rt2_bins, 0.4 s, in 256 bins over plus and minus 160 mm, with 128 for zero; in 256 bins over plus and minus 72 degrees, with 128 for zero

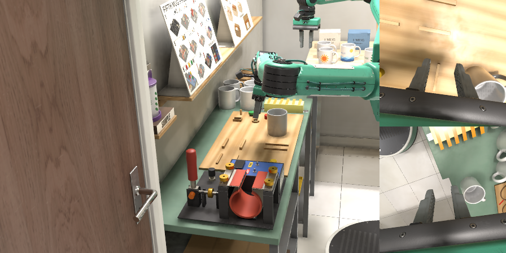R 454 -329 284, 0 -1 -100, 100 -8 0, 28. L 547 159 140, 17 2 -98, 9 -100 -1, 40. Base. Camera 69 1851 849, 38 -84 -39, -92 -38 -7

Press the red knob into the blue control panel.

0 128 128 128 128 128 128 191 138 46 127 127 137 128 162 128 128 128
